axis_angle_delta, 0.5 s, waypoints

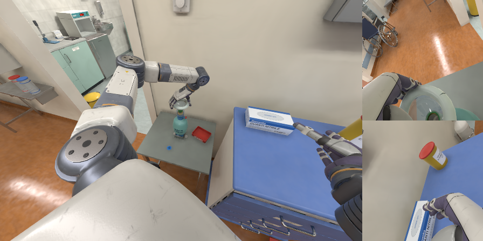R 498 -48 1275, 64 75 -19, 68 -66 -33, 96, tips 15 -12 123, 21 106 124, 4 106 125, -13 107 122, -28 104 102. L 500 480 1043, 2 0 -100, 72 -70 1, 96, tips 15 15 122, 21 -109 123, 4 -97 126, -13 -98 122, -28 -98 105. Base. Head 46 48. Camera 104 57 1533, 46 49 -74, 72 -69 0

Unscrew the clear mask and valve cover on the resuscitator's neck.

right position: 0.1 0.0 0.0
left position: -0.1 0.1 -0.2; rotation: 0.02 0.08 -1.00 9.7; thumb: 0.0 1.1 -0.5; index: 0.0 -1.5 -1.1; middle: 0.0 -1.8 -0.6; ring: 0.0 -1.7 -0.5; little: -0.1 -1.7 -1.1
base: 0.0 0.0 0.0
head: -0.1 -0.1
